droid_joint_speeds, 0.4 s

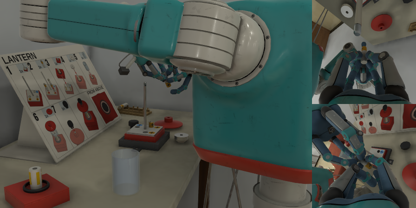R joints 26 17 -2 131 71 -93 160, 392 -95 179, 23 85 -47, -13 -45 -88, 6, tips 0 23 85, 13 0 125, 0 43 123, -11 0 124. L joints 93 36 -75 96 -61 52 101, 398 -78 194, -19 -64 -74, 81 32 -49, 15, tips 0 14 122, 14 0 123, 0 -15 122, -14 0 123. Torso joints 390. Base. Camera -231 739 357, 61 -76 -24, -78 -63 0

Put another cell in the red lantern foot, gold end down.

[0.00, 0.00, 0.00, 0.00, 0.00, 0.00, 0.00, 0.95, 0.000, 0.000, 0.000, 0.000, 0.000, 0.000, 0.000, 0.000, 0.000, 0.000, 0.000, 0.000, 0.00, 0.00, 0.00, 0.00, 0.00, 0.00, 0.00, 0.76, 0.000, 0.019, 0.003, 0.018, 0.000, 0.000, 0.000, -0.013, 0.002, -0.016, 0.000, 0.000, 0.000, 0.000, 0.000, 0.000]
